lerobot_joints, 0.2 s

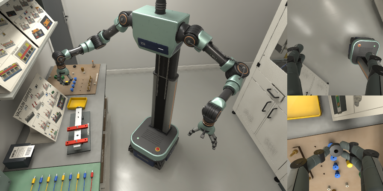R joints 13 48 70 -135 88 -137, 451 -587 116, 1 -3 -100, 53 -85 3, 20, tips 0 -18 145, 12 17 146, -12 19 146. L joints -13 64 100 -118 81 -81, 379 501 139, 0 0 -100, 0 -100 0, 126, tips 0 75 145, 12 -74 147, -12 -74 147. Torso joints 880. Base. Camera 1102 574 1046, -62 -41 -66, -56 83 1
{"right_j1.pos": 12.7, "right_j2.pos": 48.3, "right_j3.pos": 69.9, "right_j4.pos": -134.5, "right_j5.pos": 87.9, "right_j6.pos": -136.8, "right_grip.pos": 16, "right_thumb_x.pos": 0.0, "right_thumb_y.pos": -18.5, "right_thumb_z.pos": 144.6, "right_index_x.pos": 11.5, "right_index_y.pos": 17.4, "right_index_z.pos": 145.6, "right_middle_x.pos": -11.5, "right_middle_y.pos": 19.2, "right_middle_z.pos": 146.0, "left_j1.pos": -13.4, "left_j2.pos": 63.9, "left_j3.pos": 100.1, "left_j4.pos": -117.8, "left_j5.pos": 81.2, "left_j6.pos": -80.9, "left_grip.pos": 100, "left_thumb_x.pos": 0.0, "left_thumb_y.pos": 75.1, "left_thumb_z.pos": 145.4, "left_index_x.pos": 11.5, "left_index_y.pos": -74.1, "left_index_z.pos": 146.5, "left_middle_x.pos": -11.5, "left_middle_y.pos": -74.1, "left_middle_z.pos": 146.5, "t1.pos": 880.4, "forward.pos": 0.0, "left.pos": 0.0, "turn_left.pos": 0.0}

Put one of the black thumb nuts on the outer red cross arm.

{"right_j1.pos": 12.3, "right_j2.pos": 48.6, "right_j3.pos": 70.4, "right_j4.pos": -134.2, "right_j5.pos": 87.8, "right_j6.pos": -136.6, "right_grip.pos": 3, "right_thumb_x.pos": 0.0, "right_thumb_y.pos": -3.8, "right_thumb_z.pos": 139.0, "right_index_x.pos": 11.5, "right_index_y.pos": 7.3, "right_index_z.pos": 142.4, "right_middle_x.pos": -11.5, "right_middle_y.pos": 5.2, "right_middle_z.pos": 141.0, "left_j1.pos": -13.8, "left_j2.pos": 64.3, "left_j3.pos": 100.2, "left_j4.pos": -117.5, "left_j5.pos": 80.8, "left_j6.pos": -80.7, "left_grip.pos": 100, "left_thumb_x.pos": 0.0, "left_thumb_y.pos": 75.1, "left_thumb_z.pos": 145.4, "left_index_x.pos": 11.5, "left_index_y.pos": -74.1, "left_index_z.pos": 146.5, "left_middle_x.pos": -11.5, "left_middle_y.pos": -74.1, "left_middle_z.pos": 146.5, "t1.pos": 880.4, "forward.pos": 19.5, "left.pos": 30.9, "turn_left.pos": 6.9}
